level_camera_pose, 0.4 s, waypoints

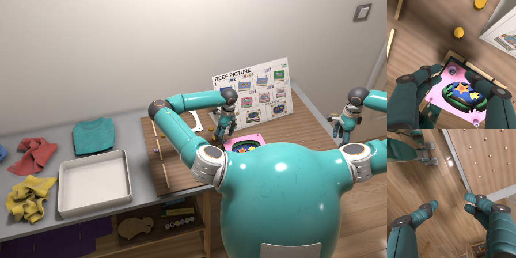R 576 987 901, -1 100 -1, 14 1 99, 49, tips 0 -34 145, 12 32 146, -12 32 146. L 110 1073 1020, -3 100 -4, 72 5 70, 43, tips 0 33 146, 12 -26 147, -12 -26 147. Base. Camera 1174, -3 71 71, 100 4 0
R644747475499600499514501599049t500500500i500500500m500500500 L528768505497600496572505570043t500500500i500500500m500500500 B500500500

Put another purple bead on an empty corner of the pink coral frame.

Rt500499500i500499500 L512763514497600497572504569039t500496500i500499500m500499500
